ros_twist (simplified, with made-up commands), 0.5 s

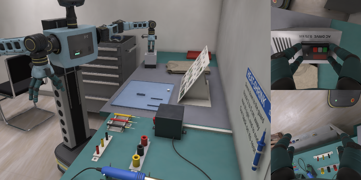R 379 -425 219, 0 0 -100, 0 100 0, 112, tips 19 -66 131, 19 66 131, -19 66 131, -19 -66 131. L 161 747 146, 0 0 -100, -50 87 0, 63, tips 19 38 131, 19 -40 131, -19 -40 131, -19 38 131. Base. Camera 1188 -839 602, -55 72 -42, 80 60 -2

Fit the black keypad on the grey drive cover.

right_twist: {linear: {x: 0.000, y: 0.002, z: 0.001}, angular: {x: 0.00, y: 0.00, z: 0.00}}
right_gripper: {position: 0.112}
right_thumb: {thumb_x: 0.000, thumb_y: 0.000, thumb_z: 0.000}
right_index: {index_x: 0.000, index_y: 0.000, index_z: 0.000}
right_middle: {middle_x: 0.000, middle_y: 0.000, middle_z: 0.000}
right_ring: {ring_x: 0.000, ring_y: 0.000, ring_z: 0.000}
left_twist: {linear: {x: 0.000, y: 0.001, z: 0.001}, angular: {x: 0.00, y: 0.00, z: 0.00}}
left_gripper: {position: 0.075}
left_thumb: {thumb_x: 0.000, thumb_y: 0.012, thumb_z: 0.000}
left_index: {index_x: 0.000, index_y: -0.010, index_z: 0.000}
left_middle: {middle_x: 0.000, middle_y: -0.011, middle_z: 0.000}
left_ring: {ring_x: 0.000, ring_y: 0.009, ring_z: 0.000}
cmd_vel: {linear: {x: 0.000, y: 0.000}, angular: {z: 0.000}}
